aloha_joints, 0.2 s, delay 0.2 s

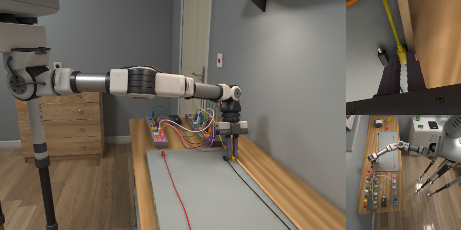R joints 2 94 -108 51 -92 87 -63, 895 189 39, 11 -29 -95, 93 38 0, 11. Torso joints 641. Base. Camera 837 -734 442, -18 95 -28, 98 19 3
[0.041, 1.637, -1.883, 0.890, -1.604, 1.513, -1.108, 0.10, 0.641, 0.000, 0.000, 0.000]

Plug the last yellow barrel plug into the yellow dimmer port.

[0.057, 1.699, -1.850, 0.919, -1.571, 1.564, -1.105, 0.00, 0.641, 0.000, 0.000, 0.000]
